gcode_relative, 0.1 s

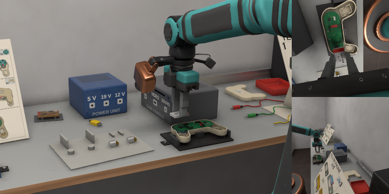R 505 10 92, 0 1 -100, -99 -10 0, 27. Camera -591 572 542, 87 -37 -32, -39 -92 1

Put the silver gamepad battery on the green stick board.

G91 G1 X1.0 Y-9.6 Z-7.0 A0.0 B0.0 C-1.1 S23.6
